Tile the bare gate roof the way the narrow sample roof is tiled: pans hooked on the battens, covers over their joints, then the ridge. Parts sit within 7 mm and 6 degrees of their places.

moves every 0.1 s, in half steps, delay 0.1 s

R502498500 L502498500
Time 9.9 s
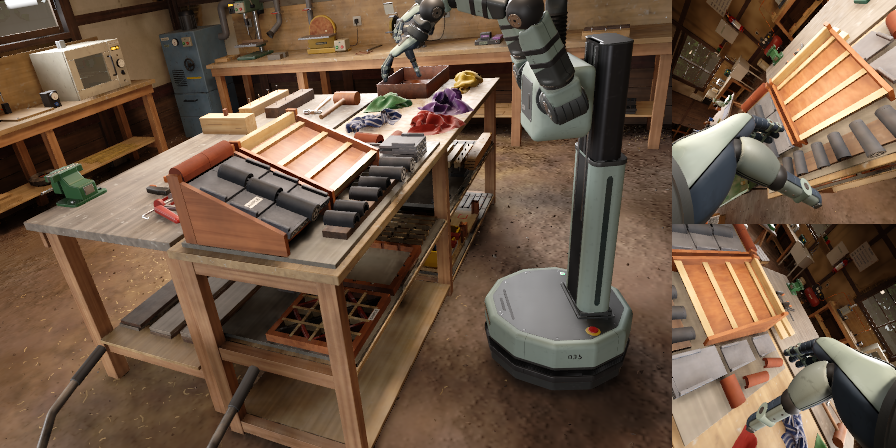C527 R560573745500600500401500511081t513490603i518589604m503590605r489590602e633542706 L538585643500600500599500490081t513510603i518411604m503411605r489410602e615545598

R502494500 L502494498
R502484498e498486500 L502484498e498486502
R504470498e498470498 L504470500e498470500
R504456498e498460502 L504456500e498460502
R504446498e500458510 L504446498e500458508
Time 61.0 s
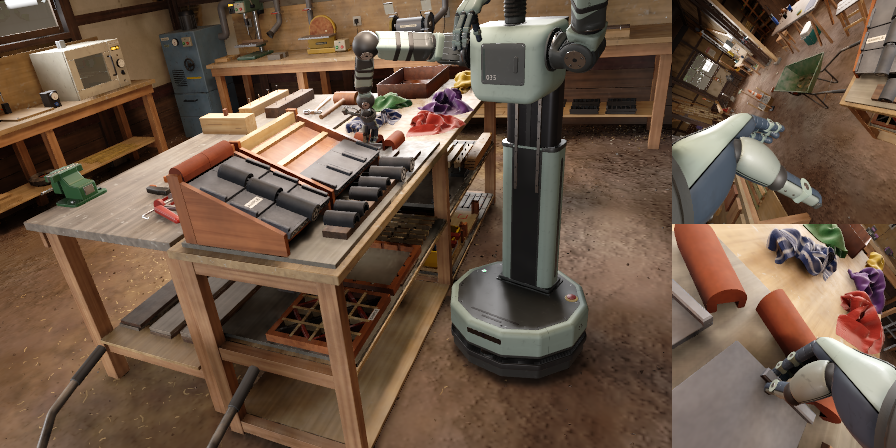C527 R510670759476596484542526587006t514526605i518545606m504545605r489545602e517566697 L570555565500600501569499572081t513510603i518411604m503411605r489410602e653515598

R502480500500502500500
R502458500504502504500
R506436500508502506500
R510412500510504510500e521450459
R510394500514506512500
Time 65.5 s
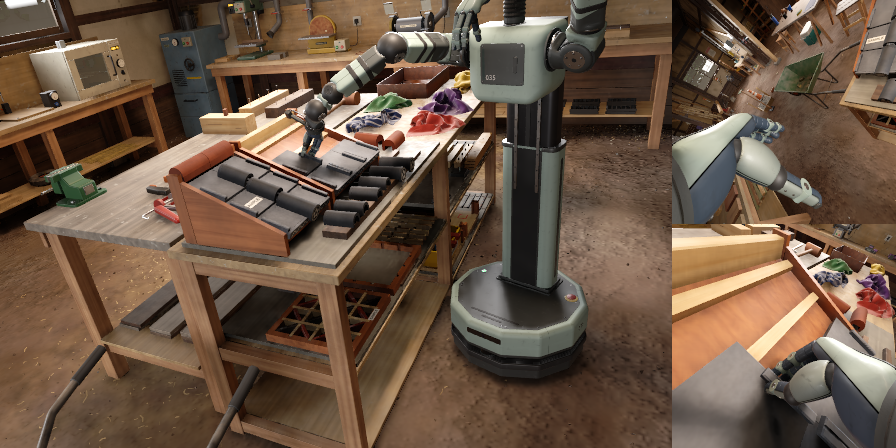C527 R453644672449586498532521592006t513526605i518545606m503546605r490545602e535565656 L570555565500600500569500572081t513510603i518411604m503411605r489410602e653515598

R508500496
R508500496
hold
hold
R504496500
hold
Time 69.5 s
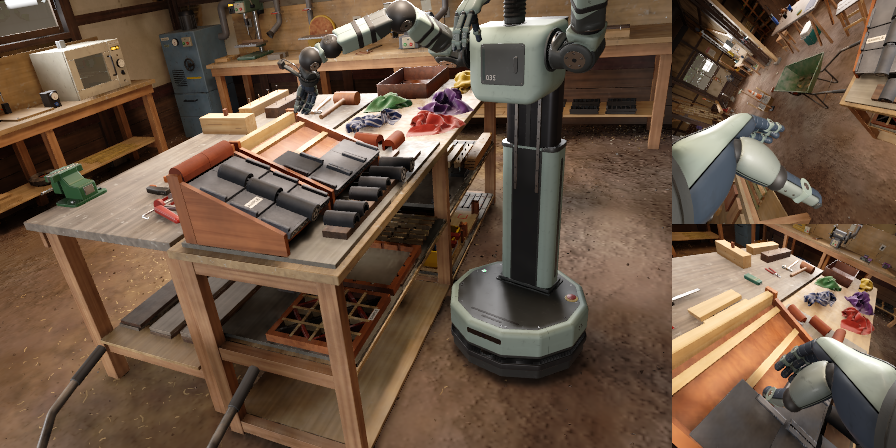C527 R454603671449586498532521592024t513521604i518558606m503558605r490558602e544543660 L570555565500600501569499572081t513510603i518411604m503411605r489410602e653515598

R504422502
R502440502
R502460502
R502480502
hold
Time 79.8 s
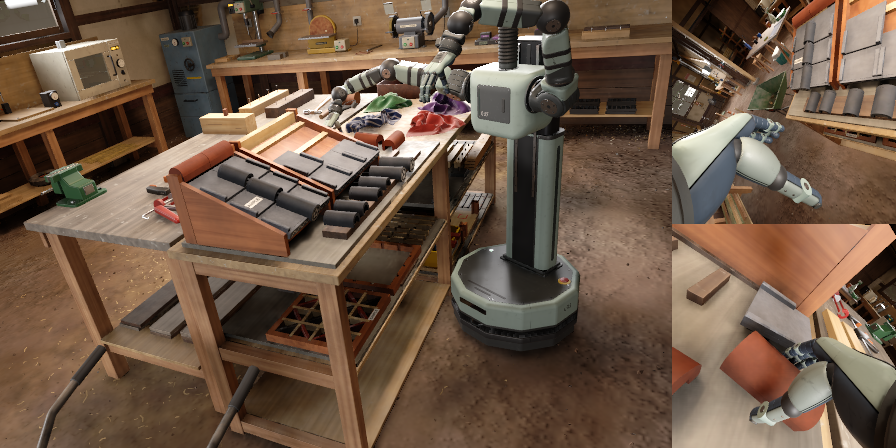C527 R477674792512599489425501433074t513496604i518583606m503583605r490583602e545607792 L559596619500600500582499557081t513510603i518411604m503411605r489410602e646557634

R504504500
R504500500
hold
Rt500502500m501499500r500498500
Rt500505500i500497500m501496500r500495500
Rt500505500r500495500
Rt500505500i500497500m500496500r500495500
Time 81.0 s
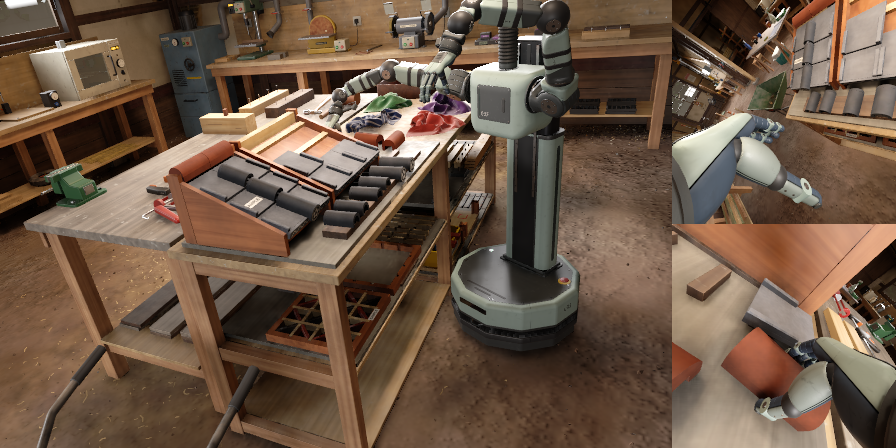C527 R477675792512599489425501433058t513506605i518578606m504574605r490574602e544608792 L559596619500600500582499557081t513510603i518411604m503411605r489410602e646557634

Rt500499500i500498500m500498500r499500500
Ri500498500m500501500r500501500
hold
Ri500498500
hold
Ri500498500
Ri500498500
hold
Ri500498500
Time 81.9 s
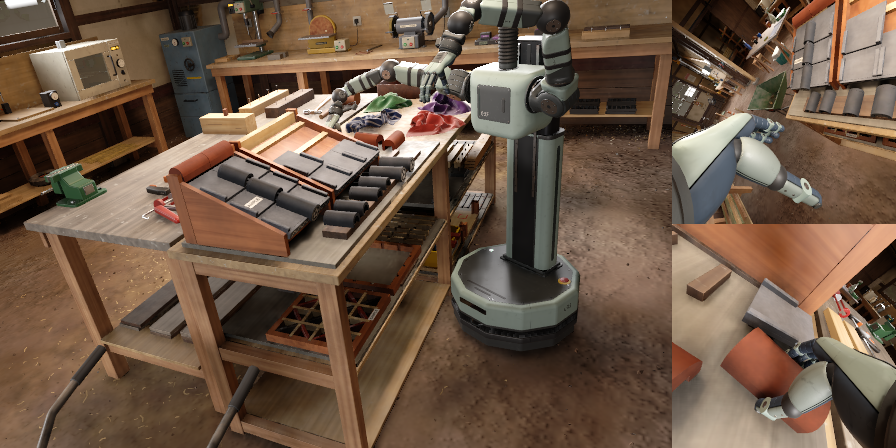C527 R477675792512599489425501433055t513505605i518572606m504573606r490573602e544608792 L559596619500600500582499557081t513510603i518411604m503411605r489410602e646557634

Ri500497500
Ri500502500
Rt500516499i500494500m500495499r500498500
Rt502532494i499485498m500490498r500496500
Rt503543487i499476496m500487497r500494500
Rr500493500
Rt503542486i500474495m500484497
hold
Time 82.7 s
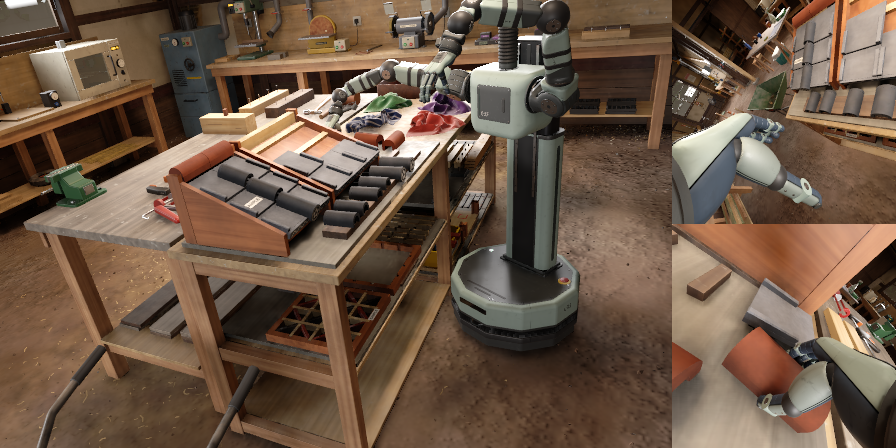C527 R477675792512599489425501433049t513510605i517572606m503572605r489572602e544608792 L559596619500600500582499557081t513510603i518411604m503411605r489410602e646557634

hold
R504488500r500493499
R508480504
R513480518
R521488531
R521496531
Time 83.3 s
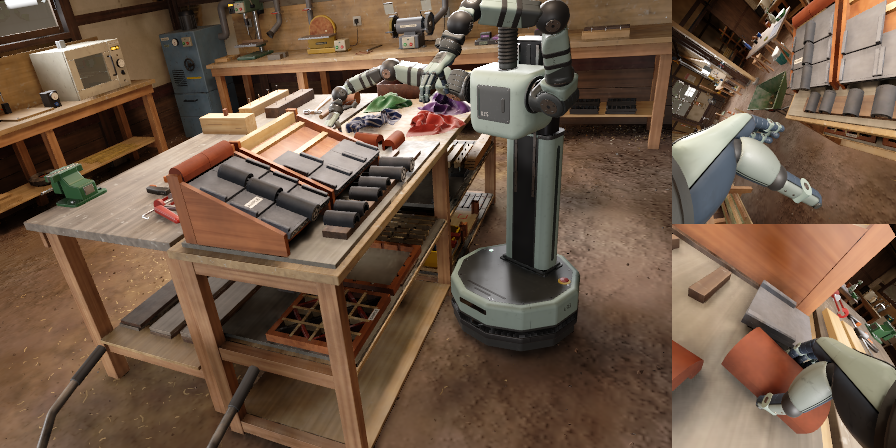C527 R478673794512599489425502433049t514509605i517571606m503571605r489571602e545607793 L559596619500600500582499557081t513510603i518411604m503411605r489410602e646557634

R513502518
R508506506
R504506500
hold
hold
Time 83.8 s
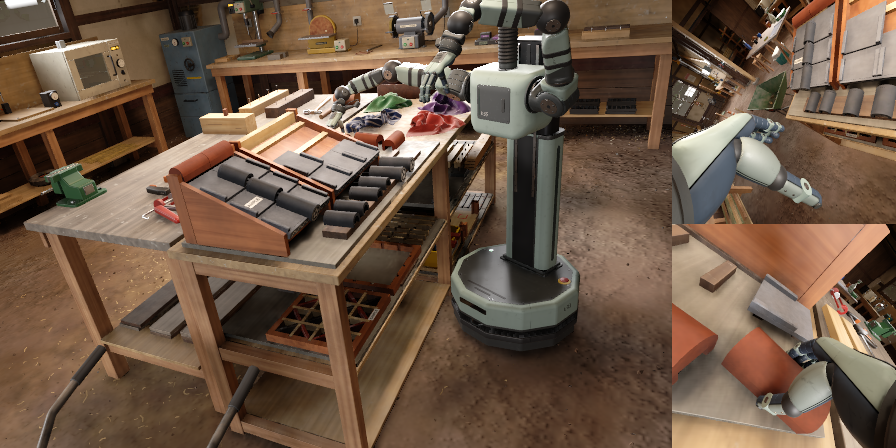C527 R480675799512599488425501433049t514509605i517571606m503571605r489571602e547610796 L559596619500600500582499557081t513510603i518411604m503411605r489410602e646557634

hold
R506498498t500523496i500487499m500493499r500497500
Rt499500500i500499500m500499500r500499500
Rt500499500i500501500m500501500r500501500
hold
Rt500501500i500501500m500501500r500501500
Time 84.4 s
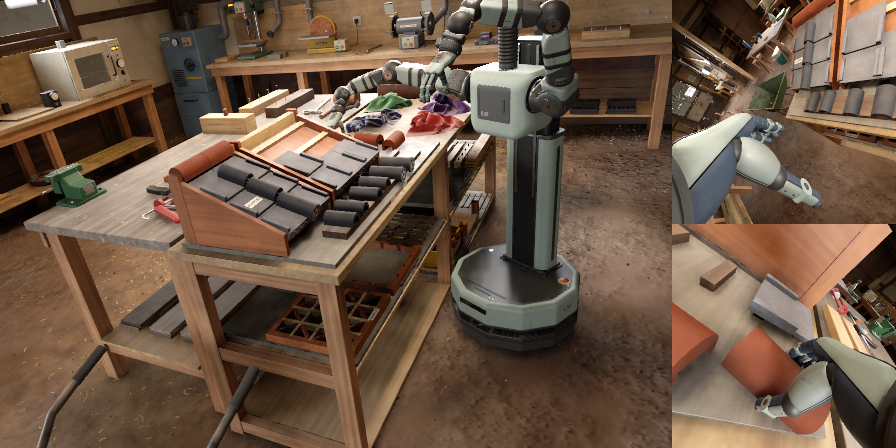C527 R480675799512599489425501433054t514506605i517573606m503572605r489572602e547610796 L559596619500600500582499557081t513510603i518411604m503411605r489410602e646557634

Rt500501500i500501500m500501500r500502500
Rt500496499i500505500m500505500r500505500
Rt500492499i500509500m500508500r500508500
Rt499489499i500510500m500510500r500509500
Rt499494500i500506500m500506500
Rt499498501i500501500m501502500r501502500
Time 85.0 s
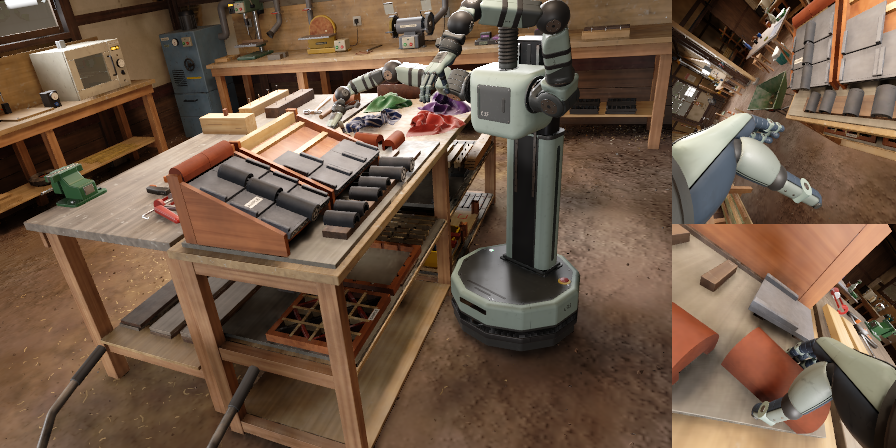C527 R480675799512599489425501433072t513498604i517583606m503582605r489581602e547610796 L559596619500600500582499557081t513510603i518411604m503411605r489410602e646557634

Rt500502501i500498500m501499500r501499500
Rt500502500i500498500m500497500r500498500
Ri500498500
Ri500498500m500498500r500499500
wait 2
R502484498
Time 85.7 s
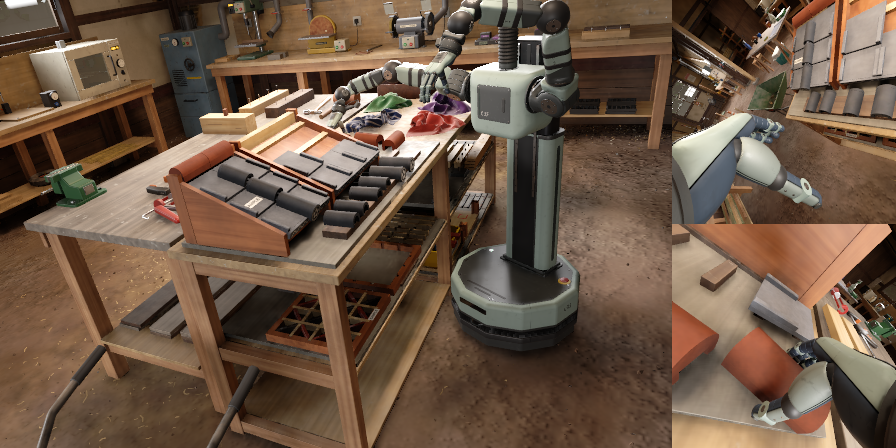C527 R480675799512599489425501433068t513499604i517580606m503580605r490580602e547610796 L559596619500600500582499557081t513510603i518411604m503411605r489410602e646557634

R502472498
R504464498500506500500
R504462498500514496500t500503500m500498500r500498500
R500462494502528492500t500506500i500497500m500495500r500495500
R498466492502542490500t500509500i500493500m500492500r500492500
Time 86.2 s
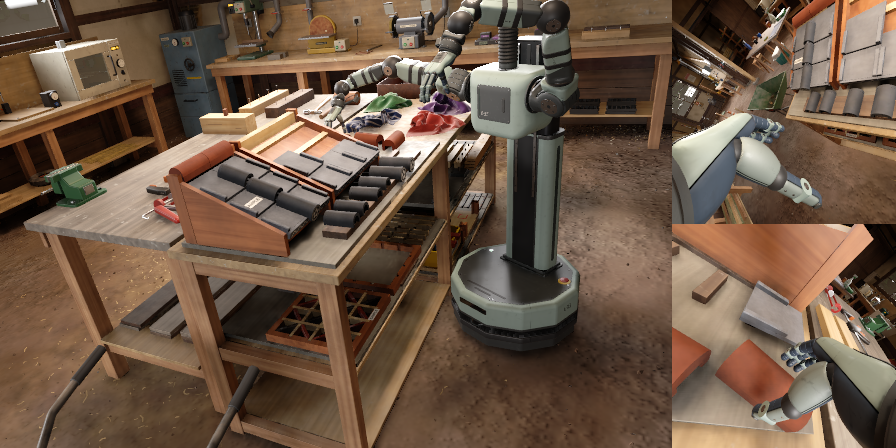C527 R480668799513598488421503439066t513500604i517580606m503579605r490579602e547605795 L559596619500600500582499557081t513510603i518411604m503411605r489410602e646557634

R496468488502552490500t500511500i500490500m500490500r500490500
R494472488504556490500t500512500i500490500m500489500r500489500
R492478486506556492500t500512500i500490500m500488500r500488500
R492482484506554494500t500510500i500490500m500489500r500489500
R493484482506556494500t500502500m500495500r500495500
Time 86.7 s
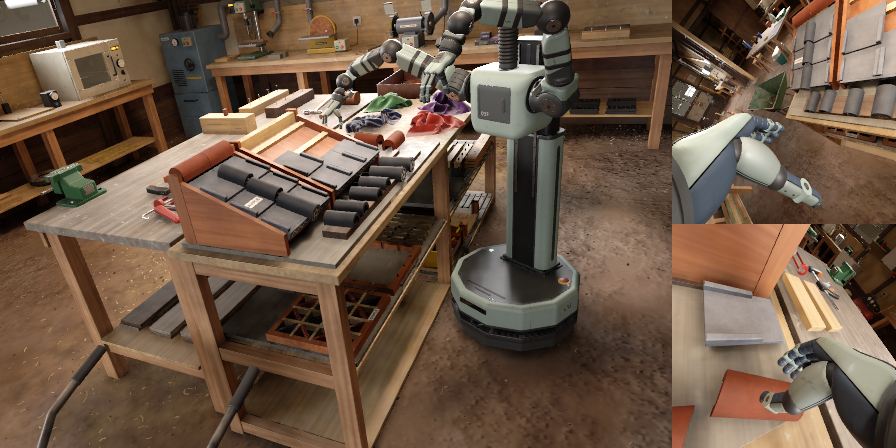C527 R478661795514598484402512484036t513516604i517566606m504563605r490564602e545586777 L559596619500600500582499557081t513510603i518411604m503411605r489410602e646557634

R493486482506556494500t500502500i500494500m500496500r500496500
R493488480506556494500i500497499
R493490480506556496500t501515496i500490497m500495498
R493490482504556498500t500501500i501498500m500499500
R495492482504554498500t500506499i500496500m500498500
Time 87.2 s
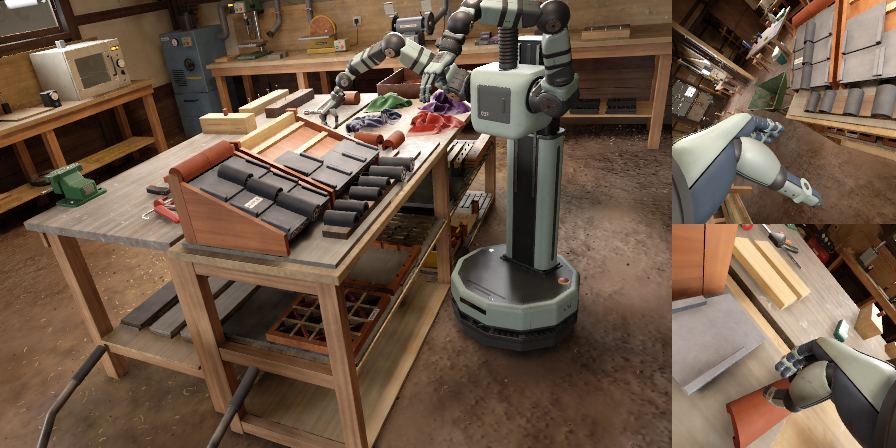C527 R475658790510598483408515536018t513525603i517555604m504556605r490558602e546578757 L559596619500600500582499557081t513510603i518411604m503411605r489410602e646557634

R494494484504556498500t499495502i500504501m500502501
R495496482504556498500t500497501
R495498482502556500500
R497496482502556500500
R496498484500558500500
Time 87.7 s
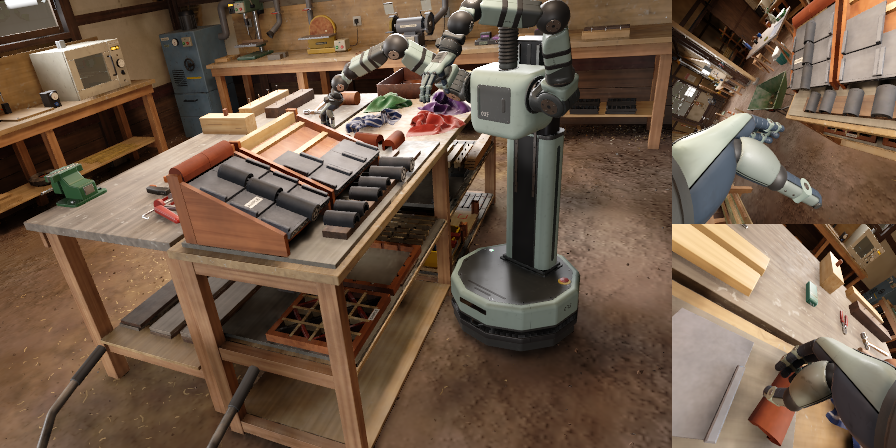C527 R473657786501598482438515577023t513522604i517558605m504558605r490558602e546577743 L559596619500600500582499557081t513510603i518411604m503411605r489410602e646557634

R496498484500558500500
R498500484498556502500
R498500484498556502500
R500502486496556502500
R500502488494556504500
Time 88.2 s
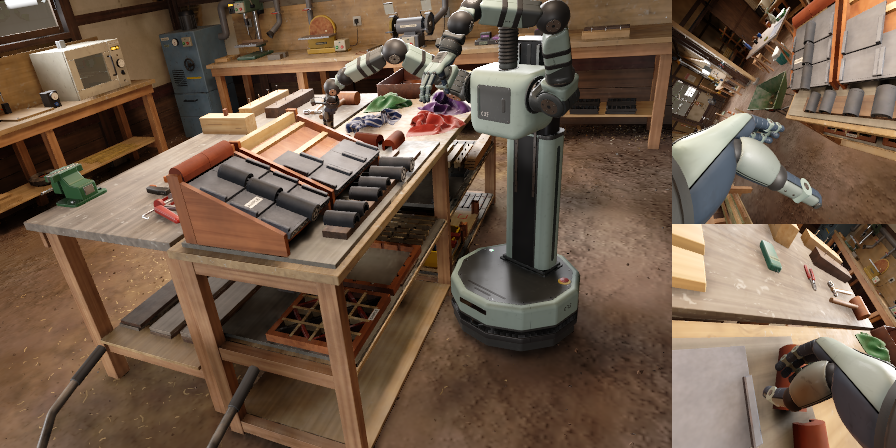C527 R471657781491598483485516598024t513521604i517558605m504558605r490558602e545581738 L559596619500600500582499557081t513510603i518411604m503411605r489410602e646557635

R500504488494556504500
R500504488494554504500
R502504490492550504500
R504504494492542502500
R504502498494528502500
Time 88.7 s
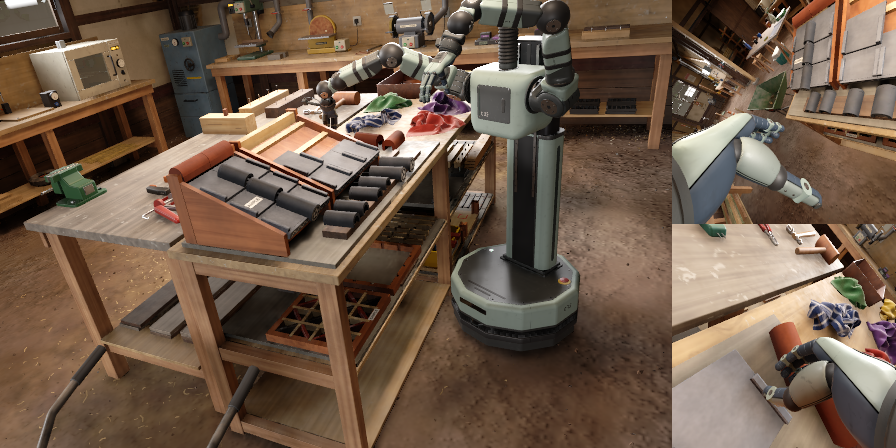C527 R470659778479596484533522592024t513521604i517558605m504558605r490558602e542584742 L559596619500600500582499557081t513510603i518411604m503411605r489410602e646557634

R502502498496516502500
R502498498498508502500
hold
hold
hold
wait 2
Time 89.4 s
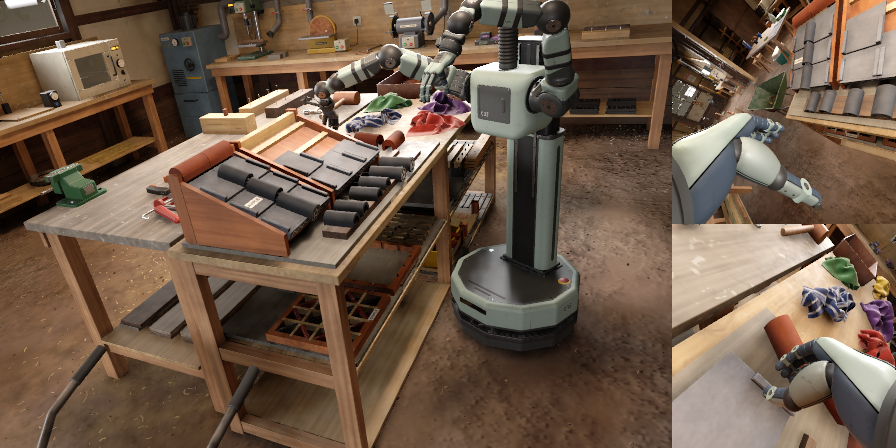C527 R470659778477596484543525587024t513521604i517558605m504558605r490558602e541586744 L559596619500600500582499557081t513510603i518411604m503411605r489410602e646557634

R502498502
hold
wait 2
R504508498
R504520496
R504532496
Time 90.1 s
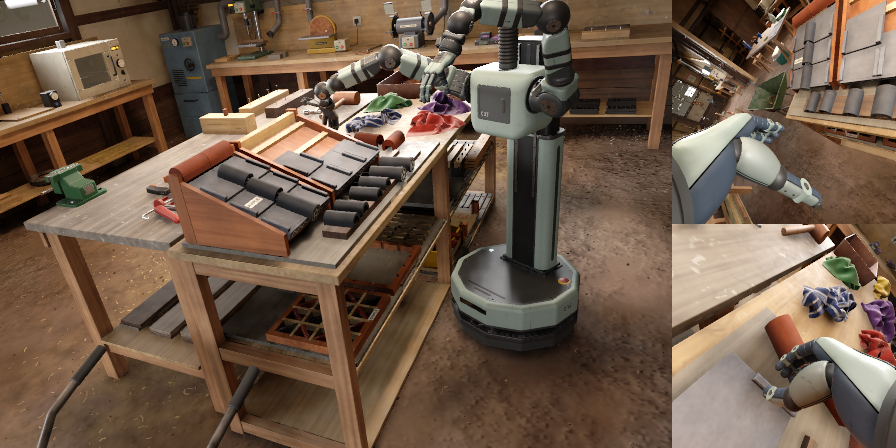C527 R470661778477596484543525587024t513521604i517558605m504558605r490558602e540586744 L559596619500600500582499557081t513510603i518411604m503411605r489410602e646557634

R504538498
R502536498
R502528498
R502518500
R504510500
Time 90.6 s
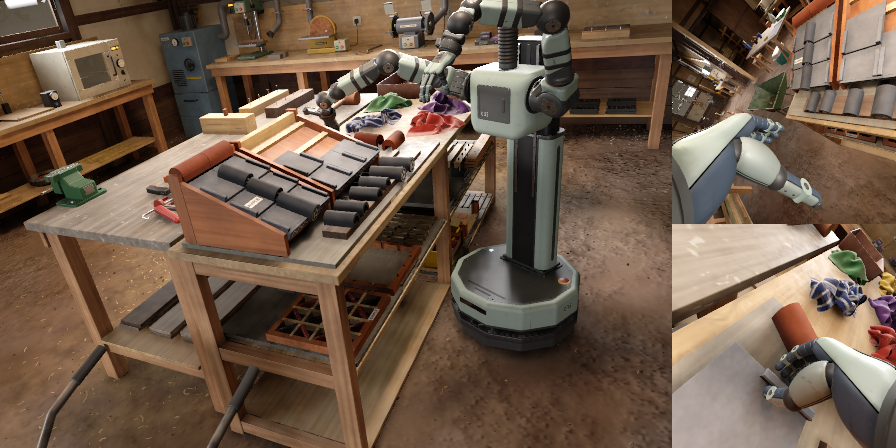C527 R470670778477596484543525587024t513521604i517558605m504558605r490558602e538590744 L559596619500600500582499557081t513510603i518411604m503411605r489410602e646557634

R504504500
hold
hold
Rt499502500i500499500m500498500r500498500
Rt500506500i500496500m500495500r500495500
Rm500495500r500495500
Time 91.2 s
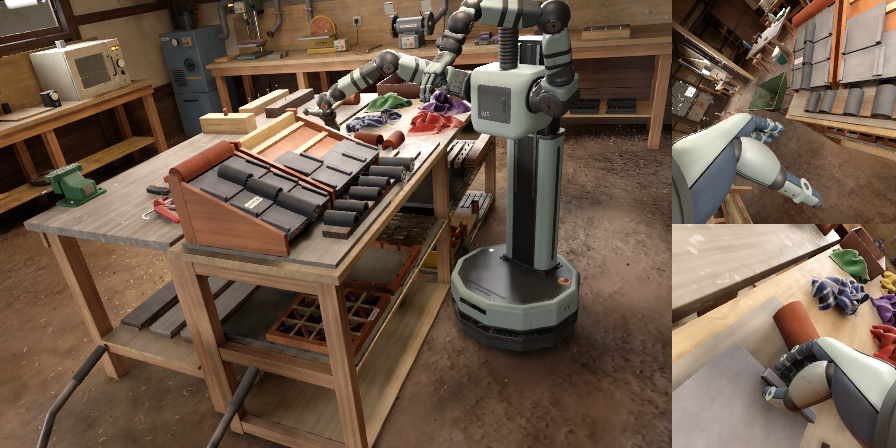C527 R470671778476596484542525587024t513520605i517558605m504557605r490557602e538591745 L559596619500600500582499557081t513510603i518411604m503411605r489410602e646557634

Rt500506500i500496500m500495500r500495500
Rt500507499i500496500m500495500r500495500
Rt500507499i500496500m500495500r500495500
Rt500508499i500496500m500495500r500495500
Ri500495500m500494500r500495500
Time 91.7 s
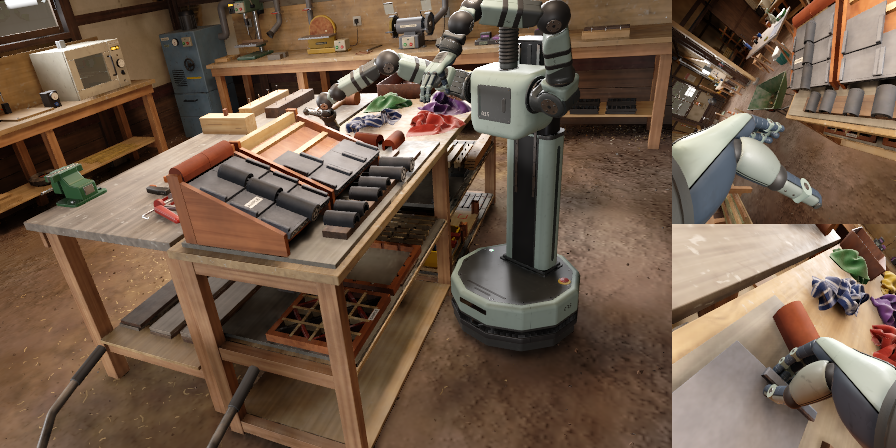C527 R470670778476596483542526587014t513523605i517551605m504549606r490549602e538591745 L559596619500600500582499557081t513510603i518411604m503411605r489410602e646557634

Rt500508499i500495500m500499499r500499500
Rt500509499i500495500m500500499
Rt500504499
Rt501518494i500492496m500492497r500497499
Rt503532485i499483491m500488495r500495498
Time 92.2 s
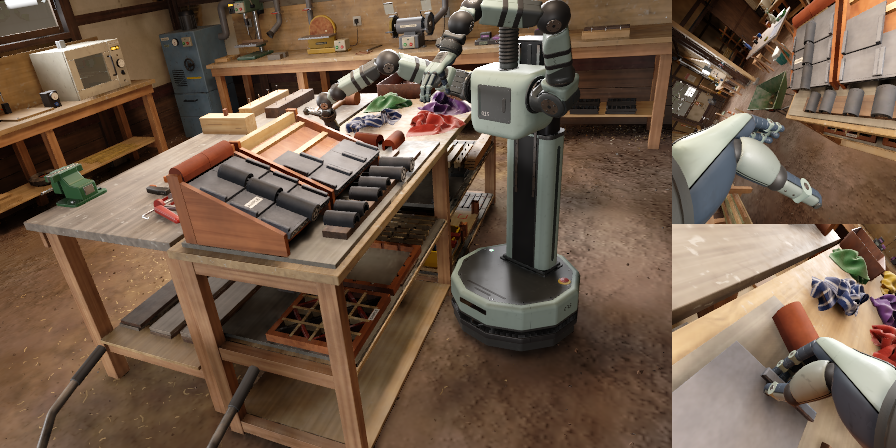C527 R470670778476596484542526587010t513525606i517547606m503549605r490548603e538591745 L559596619500600500582500557081t513510603i518411604m503411605r489410602e646557634

Rt505542475i499478487m501486493r501494497
Rr501494497
hold
Rm498486493r500495498
Ri499479489
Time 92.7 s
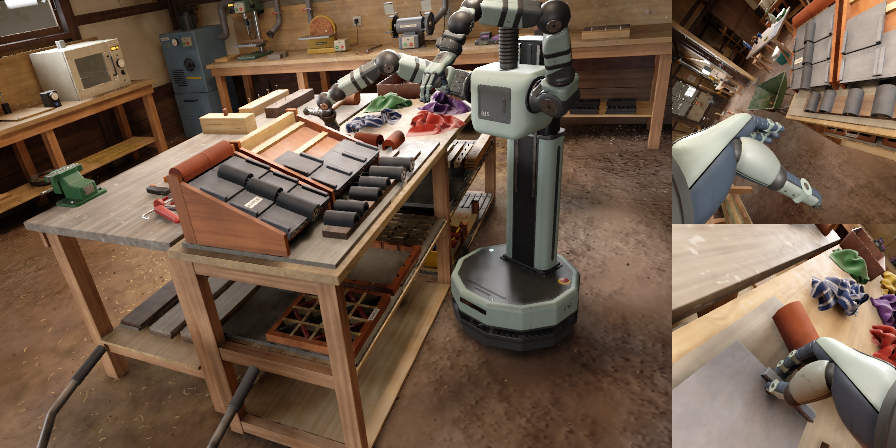C527 R470670778476596484542525587006t514527605i517546605m507547605r490546602e538591745 L559596619500600500582499557081t513510603i518411604m503411605r489410602e646557634

hold
R502502500
R502492500
R504476500
R502450500t505540476m496485492r501495498
R504426498
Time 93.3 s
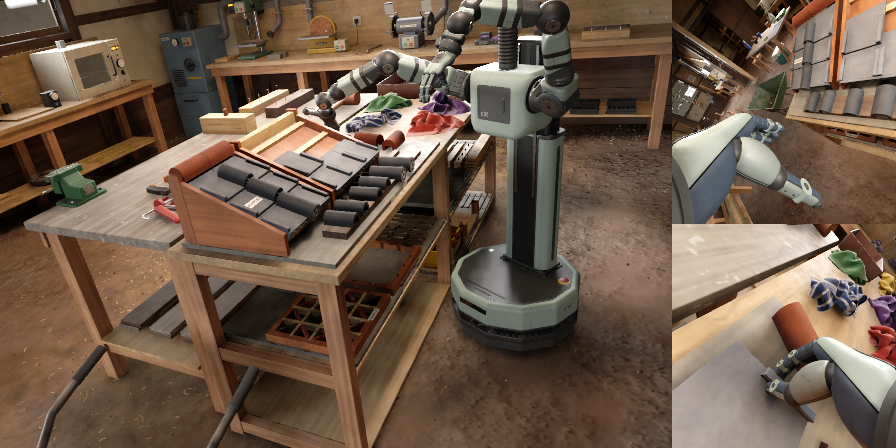C527 R470669778477596484543525587007t513527605i518546605m508547605r489546602e538590744 L558596619501600500582499557081t513510603i518411604m503411605r489410602e646557635

R506410498
R504404498
R502404500
R502406500
R504406500
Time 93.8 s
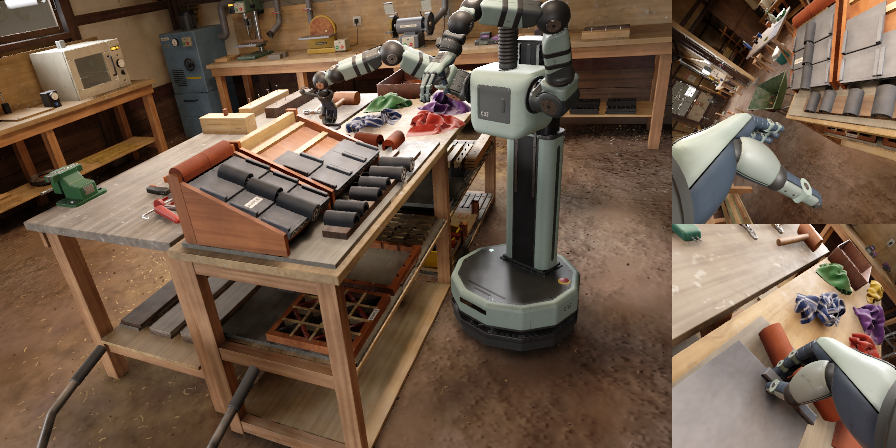C527 R470647778477596484543525587006t514527605i517546605m506547605r489545602e543582744 L559596619500600500582499557081t513510603i518411604m503411605r489410602e646557634

R504404500
R504404498
R504406498
R504408500
R504414500e493508528
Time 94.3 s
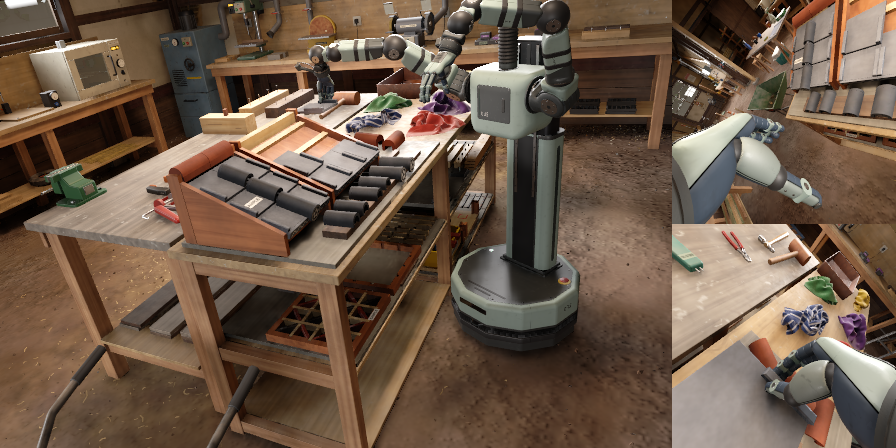C527 R470623778477596484543525587006t514527605i517546605m506547605r489545602e546578745 L559596619500600500582499557081t513510603i518411604m503411605r489410602e646557634

R504436500
R506456502
R504478500t506540476m498484491
hold
hold
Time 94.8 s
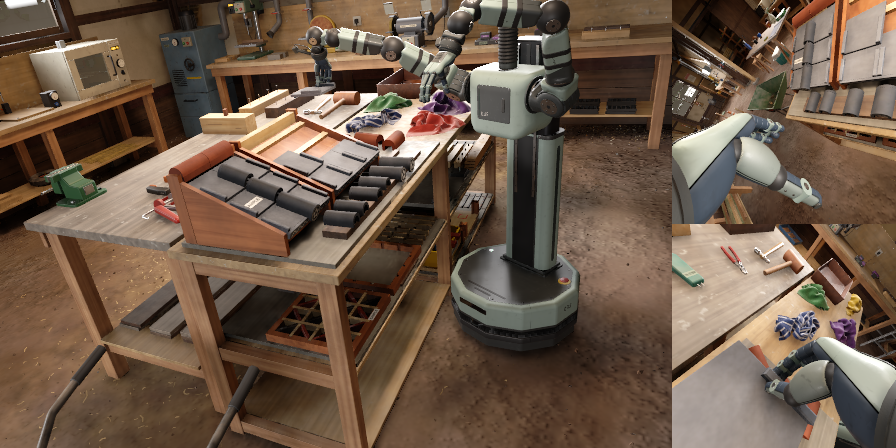C527 R470608778477596484543525587006t514527605i517546605m506547605r489545602e544580750 L559596619500600500582499557081t513510603i518411604m503411605r489410602e646557634

hold
hold
R506496500498500502500
B500502505
R506496498 B500507519
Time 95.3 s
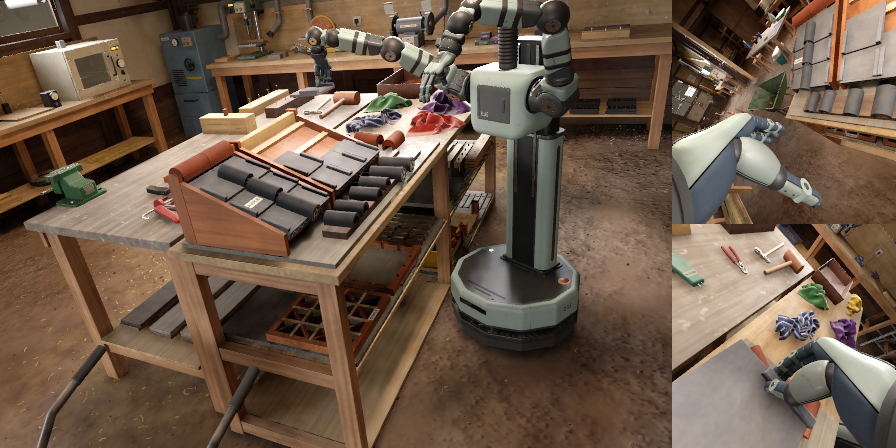C527 R470609778477596484543525587006t515527605i517546605m505546605r489544601e544580750 L559596619500600500582499557081t513510603i518411604m503411605r489410602e646557634

B501514535
B501517542
Rt503540476i499478487m499486491r501499500 B501515536
B501508520
hold
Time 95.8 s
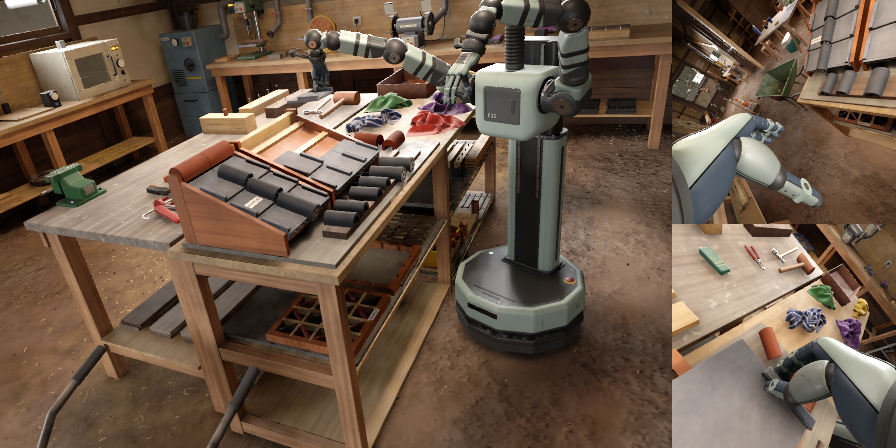C527 R468608750478596482533525591006t515527605i517546605m505546605r490543601e545580732 L574597602500600501575499566081t513510603i518411604m503411605r489410602e659557629

hold
hold
Ri499479488m499484491r500497499
hold
hold
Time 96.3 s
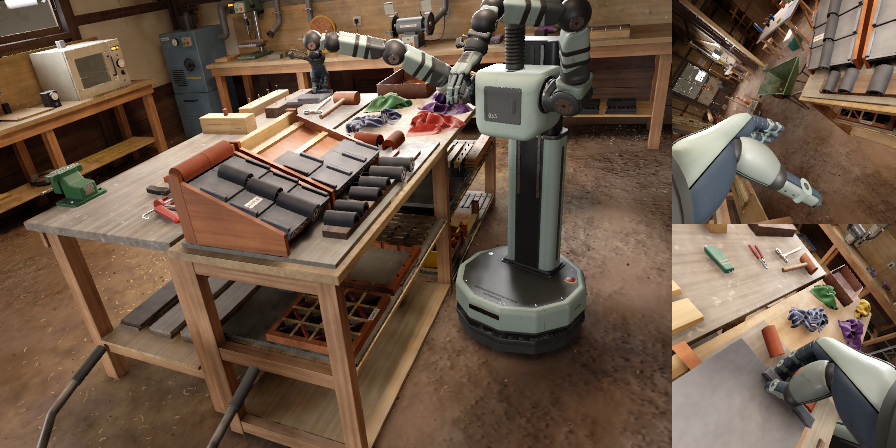C527 R467609751479596481532525591006t514527605i517546605m505546605r490544602e544580732 L574596604501600500575500566081t513510603i518411604m503411605r489410602e660557629

Ri499478488m501487492
hold
Rm502489494
Rt503540476m503492496
R508494488500502504500
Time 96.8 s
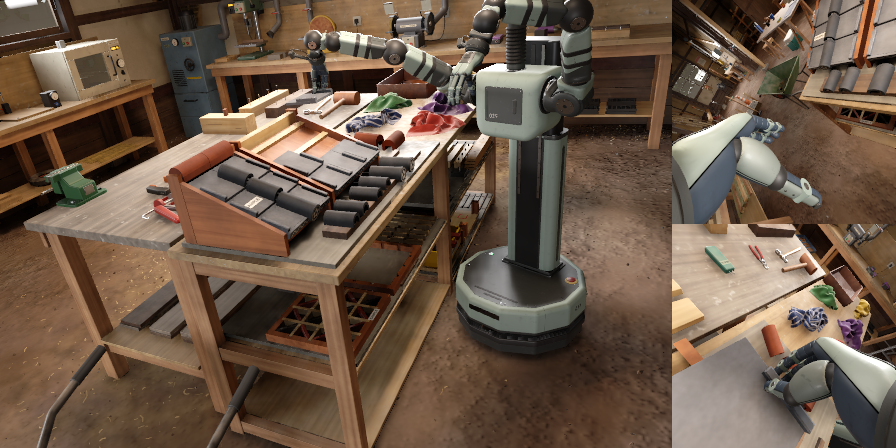C527 R467609750479596481532525591006t515527605i517547605m501545604r490542601e544580732 L574596603500600500575499566081t513510603i518411604m503411605r489410602e660557629

R509496476500504506500m501488493
R509500454500506508500
R510506432500508510500
R511514412502510512500
R511524402504510514500
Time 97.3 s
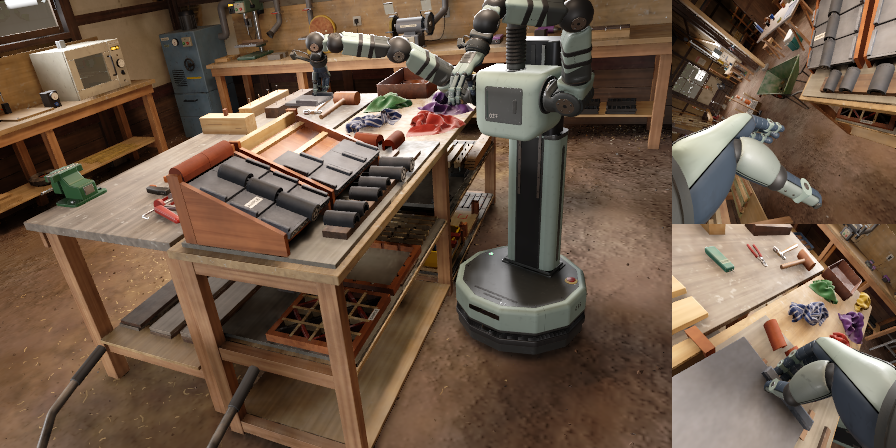C527 R468610741473595483535526590006t515527605i517546605m503546605r490543602e548577725 L575596603500600500575499566081t513510603i518411604m503411605r489410602e660557629

R509532400506508514500t502540477
R509538404506508514500
R509546406508506514500
R511550412510504512500
R510554422510502510500
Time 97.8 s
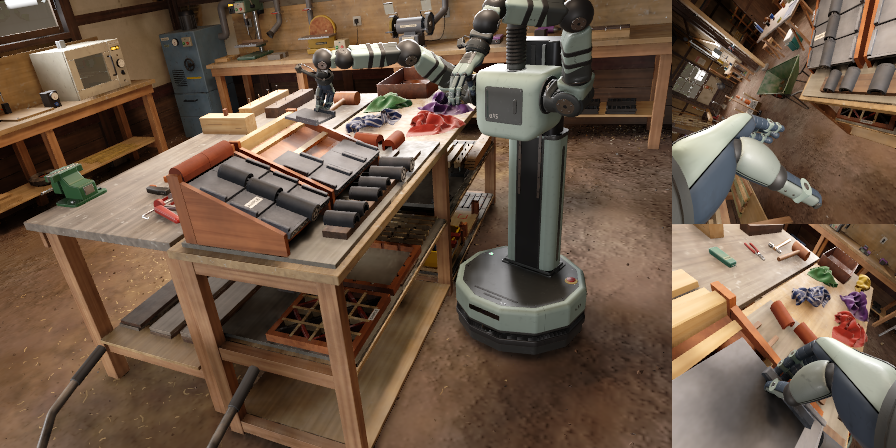C527 R469620715461592491538525589006t514527605i517546605m503546605r490544602e553580708 L575596603500600501575499566081t513510603i518411604m503411605r489410602e660557629

R508556438510502510500
R507546462510502508500
R505530482506500506500
R504514494502500504500t502540477
hold
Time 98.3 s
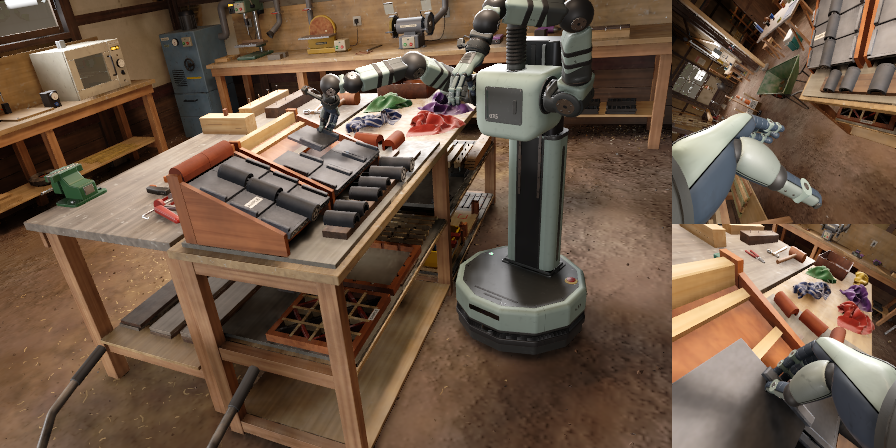C527 R470634701454589500538519591006t514527605i517546605m503546605r490545602e555588697 L575596603500600501575499566081t513510603i518411604m503411605r489410602e660557629

hold
hold
hold
hold
R500504502500496498500
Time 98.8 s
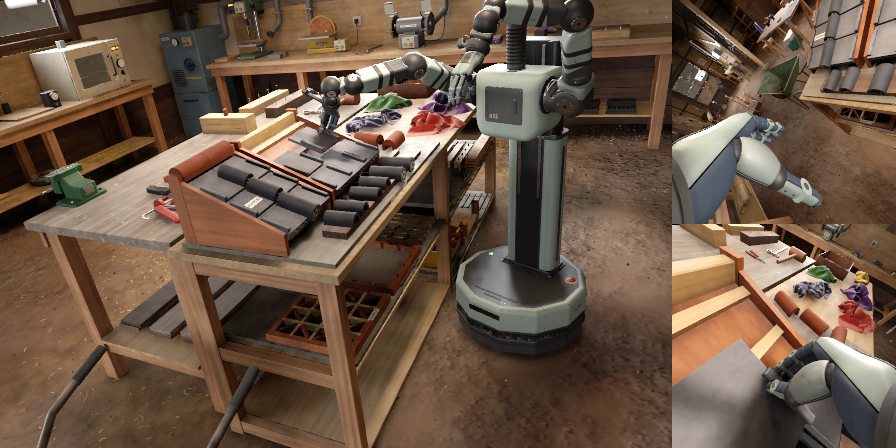C527 R470635701454589501538519590006t513527605i517546605m503546605r490545602e555588696 L575596603500600501575499566081t513510603i518411604m503411605r489410602e660557629

R496512502500492496500
R494524504500492498500
R492528502
R494524496
R494514492
